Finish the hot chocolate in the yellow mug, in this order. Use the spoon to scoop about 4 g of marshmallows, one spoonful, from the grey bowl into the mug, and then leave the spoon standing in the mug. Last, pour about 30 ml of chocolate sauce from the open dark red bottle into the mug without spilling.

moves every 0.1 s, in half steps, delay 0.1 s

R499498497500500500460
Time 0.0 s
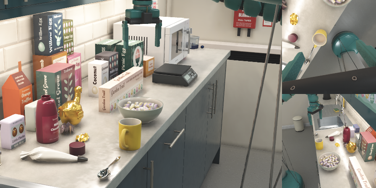C517 R504573643500600500591500542110e557516634

R499502493500496500460
R499504490500490500460
R496506482500482500500
R491510475501474503460
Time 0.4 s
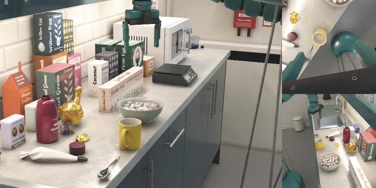C517 R504574641500600500587500549085e557516633

R489512469501468503460
R489512469499464502470
R489512466499464502500
R489514466500464504500
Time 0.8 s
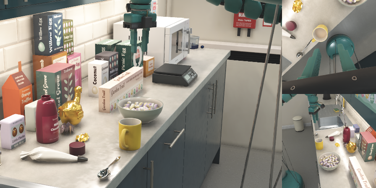C517 R501577635499600499572502569036e556519630

R489514466500462504500
R490512467501462503500
R489512466501464503500
R487512466500464504500
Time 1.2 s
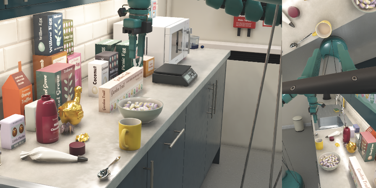C517 R499581628496600498548503588036e556521626

R489514466498464504500
R489514466499464502500
R489516466501462503500
R489516466501462503500
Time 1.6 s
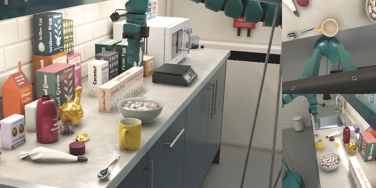C517 R496584621495600497522504598036e554523623

R490518467501464503500
R490518465500464504500
R490518465498462504500
R489518466499462502500
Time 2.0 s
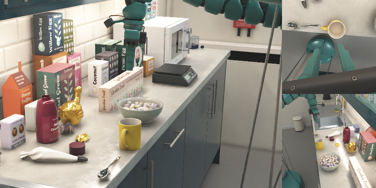C517 R494587615494600495498505600036e553526620

R489520466501464503500
R490520467500464504500
R490520467500464504500
R490520467501464503500
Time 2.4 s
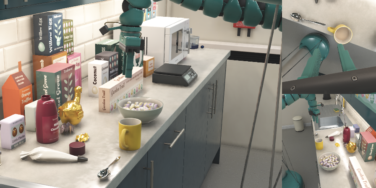C517 R492593608494600493468505595036e551528617

R489522466501462503500e488522484
R489524466498462504500
R489524466498464504500
R489522469501464503500
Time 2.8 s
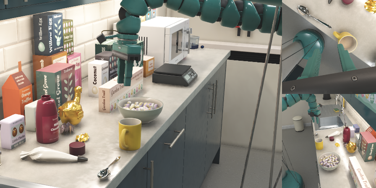C517 R489597602494599490446505584036e548532613

R491524466501464503500
R491526466501464503500
R491528466501462503500
R490526467500462504500
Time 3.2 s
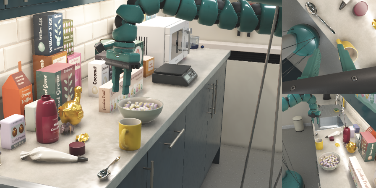C517 R487603595495599489425503566036e545535609

R489526466500464504500
R490526467500464504500
R491524466501464503500
R492524468501464503500
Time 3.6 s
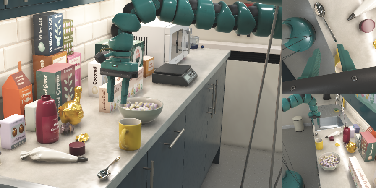C517 R485609588496599488410501543036e542538604

R492522473501470503500
R495518479499476502500
R499508486499486502500
R500502496
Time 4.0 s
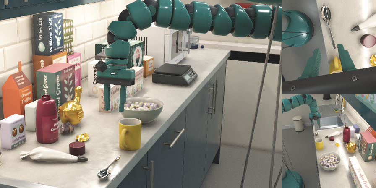C517 R483613584497599486404500526036e540540602

hold
hold
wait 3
R502498496
hold
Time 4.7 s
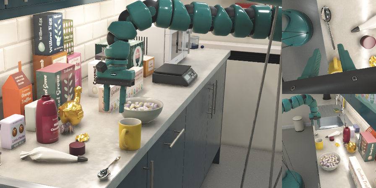C517 R483613584496599486404500526036e540540601

hold
R501498498
R501502498
R501512498
R501524498e498522499
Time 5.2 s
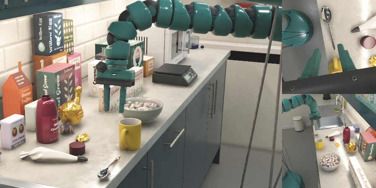C517 R483614584496599486404500526036e540541601

R501536498e500538500
R501548498e500548500
R501552498e498550499
R502550496e499548497
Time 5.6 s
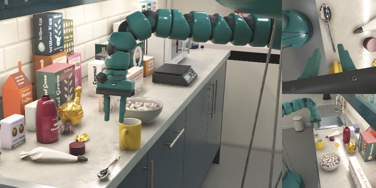C517 R483624584497599486404500526036e539550601

R501546498e500548500
R501542498e500548500
R501544498e500548500
R503546499e500546500
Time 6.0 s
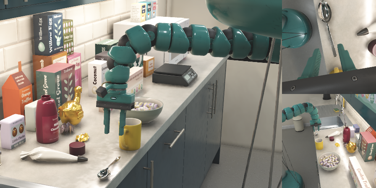C517 R483634584496599486404500526036e540560601

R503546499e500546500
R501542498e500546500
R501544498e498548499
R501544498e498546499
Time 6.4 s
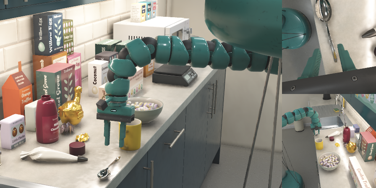C517 R484644584496599486404500526036e540570601

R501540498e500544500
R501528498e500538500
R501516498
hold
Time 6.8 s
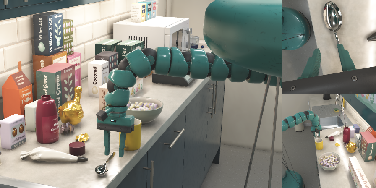C517 R483650584496599486404500526036e540578601

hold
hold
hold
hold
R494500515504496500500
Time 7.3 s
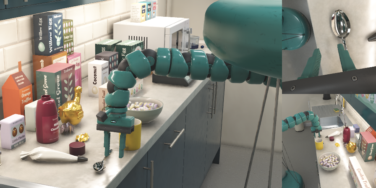C517 R483650584496599486404500526036e540578601

R484504533507490499500
R472510551511488497500
R467514557513486498500
R473518545510490499500
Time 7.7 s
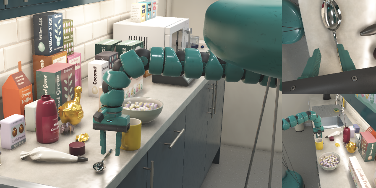C517 R477653595499600494401500517036e533576601

R486524526
R496518511503498499500
hold
hold
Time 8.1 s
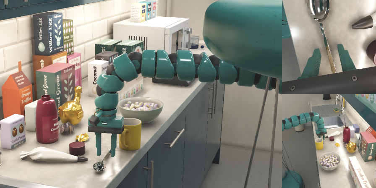C517 R476656598500600495401501516036e530578601

hold
hold
R501502498500500500488
hold
R501504498501500503500
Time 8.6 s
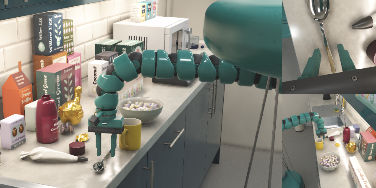C517 R476656597500600495401501516036e530579601

R501504498
R503506499
R503506499
R503508499
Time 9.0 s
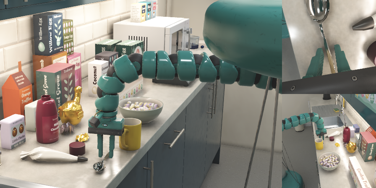C517 R476658597499600495401499516024e531579601

R503508499
R500508500
R501498498
hold
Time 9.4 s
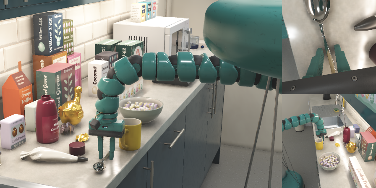C517 R476659597499600495401500516024e531580601

hold
hold
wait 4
R501496498500500500476
hold
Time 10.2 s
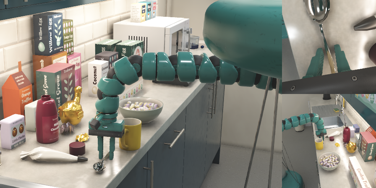C517 R476659597499600495401499516024e531580601

hold
hold
hold
hold
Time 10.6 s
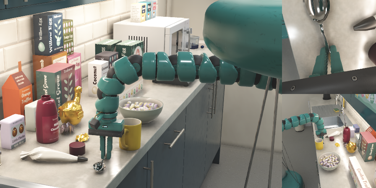C517 R476658597499600495401499516008e531580601

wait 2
R503484504
R503462506503500499500
R504434514503502499500
R505414516504502497500
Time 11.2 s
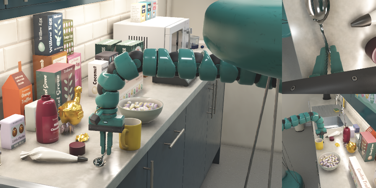C517 R476651599499600497401499516008e531575602

R506404526506502497500
R509400534511502497500
R512408557515504497500e505452512
R521426578521506495500e506466515
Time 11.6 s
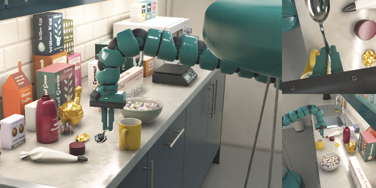C517 R478631607500600504402500518008e533563604

R523446595524508493500e504458514
R526454603527510492500e498468512
R529458605530510491500e500480512
R533464607530508491500e504476514
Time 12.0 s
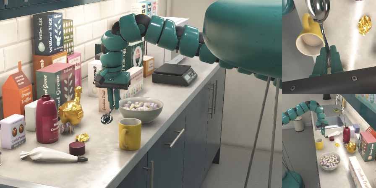C517 R483621628506597522403501525008e533557607

R538466610533508490500e506488515
R539468608533510490500e500498513
R541470604531510489500e500508516
R544470604532510488500e505502516
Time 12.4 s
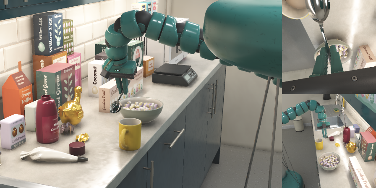C517 R491614652515589542405501531008e534556611

R546470603534508489500e504514518
R549470602534508487500e506512519
R552472601534510487500e500524521
R553472599534510487500e501534523
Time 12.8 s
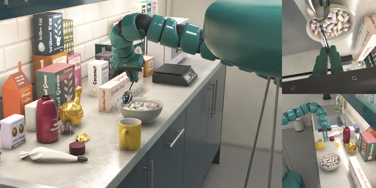C517 R501608674526575561407502538008e535558615

R556478594535510485500e507538524
R556480590535510485500e507524524
R555490583534510484500e506540526
R555500578534510484500e503554527
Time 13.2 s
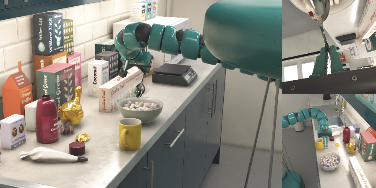C517 R512605693538555574411501545008e537566620

R555514571534510484500e506556526
R551520562532508483500e501554523
R540516547526506487500
R528512531516504491500
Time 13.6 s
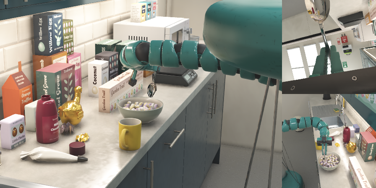C517 R523608707548534581414500551008e537576625

R516510513509502496500
hold
hold
R501498498
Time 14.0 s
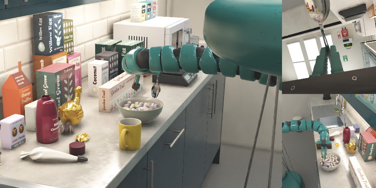C517 R524609709550529582415500552008e538578626

hold
hold
R500510496501500498500
R499522493504500497500
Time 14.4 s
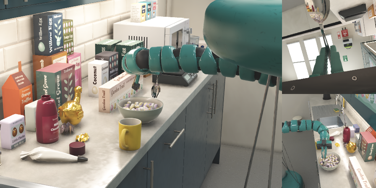C517 R524610709550529582415500552008e537579626

R497532489504500497500
R496532491
R498536495496500503500
R500540496492500507500
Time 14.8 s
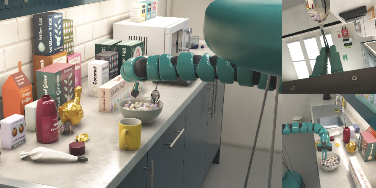C517 R523617708550529582415500552008e536587624

R504540500485500510500e510516515
R506536501480500512500e515508522
R505530503477500513500
R504528502474498513500
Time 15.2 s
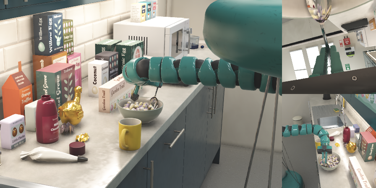C517 R524625708547543577415500553008e538588628

R502526501473498515500
R503524499475500516500
R502522496475500516500
R499520497475500516500
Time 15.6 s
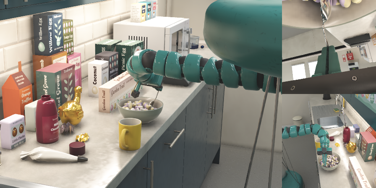C517 R525631709541561568415500552001e543587633

R499516497475500516500
R499514493475498516500
R499512493475498516500
R498508495475500516500
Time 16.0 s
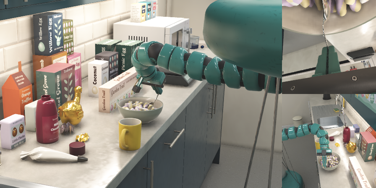C517 R524634709533576556415499552002e547585639

R498500495477500517500
R500496496477500517500
R502488496476500519500
R502478496476500519500
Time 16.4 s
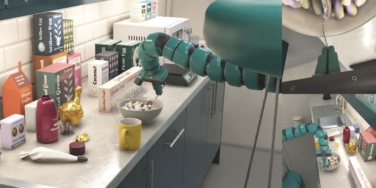C517 R524634708523588541415497552001e551581645

R503480499477498517500
R501488498478498515500
R498494499478498515500
R497494496477500517500e530454541
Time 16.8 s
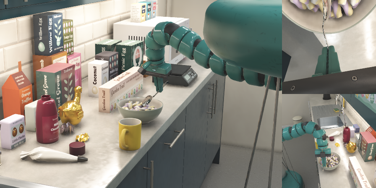C517 R524631708511596526415496552001e557573653

R497498489480500516500
R493498485482498515500
R488500480482498515500
R488500480481498515500
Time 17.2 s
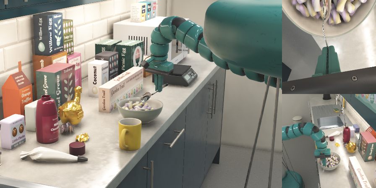C517 R522632705498599511415493552001e562571659

R492500482483498514500
R491496484486498513500
R493502487489500508500
R494498490493500505500e505480507
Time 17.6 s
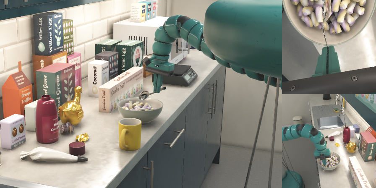C517 R521632703491600501415492552001e564566662

Re505508503
R502500496499500502500
hold
hold
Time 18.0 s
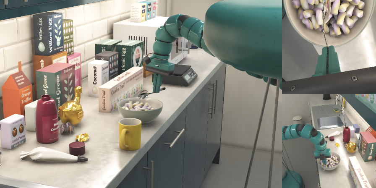C517 R520632703490599499415492552001e565567663

hold
R500494496501506503500e511502506
R498492492500512504500e520496509
R497490489501522507500e532486508
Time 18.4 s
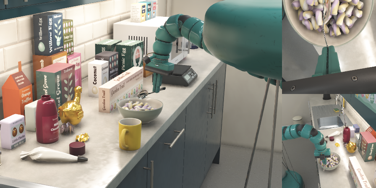C517 R520631702488599500418490556001e567567663

R494488485499530511500e533494507
R493484485498534512500
R490480485497536514500e530514500
R491484484495536513500
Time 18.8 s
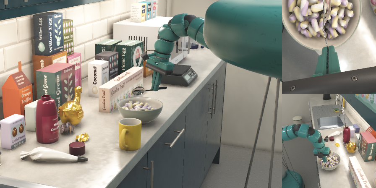C517 R518628700481598504434484574002e574568663

R493482485495536513500
R490484485494536515500e525510496
R487482486496536516500
R492482486494536515500
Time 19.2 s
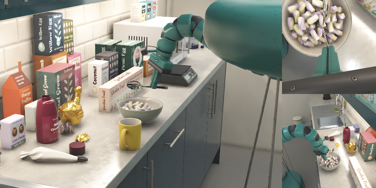C517 R516625698472596507458482589001e579571662

R490484485493536517500
R492488486491536516500
R490484485491534516500e529484493
R488484484491534516500e526488494
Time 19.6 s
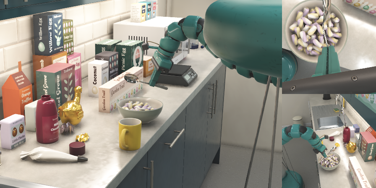C517 R514621695463592510489484598001e583575659

R496486486490536515500e511520483
R490484485489534517500
R490488485489532517500
R489484487488532518500e487544470
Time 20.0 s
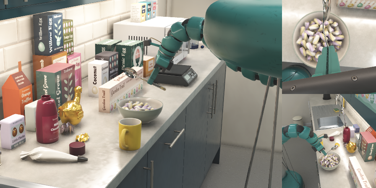C517 R512618693455588513512491599001e585579655

R488486484488532518500e467554459
R490490485487534516500e460550456
R488488484487532516500e465538460
R490490485484530516500e475534466
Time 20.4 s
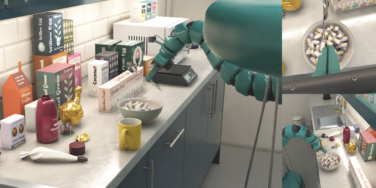C517 R510615690446583516538507592001e578590646

R490488485485530519500e480526471
R490490485483530518500e488522468
R488488484483530518500e484520471
R488488484483530518500e480524471
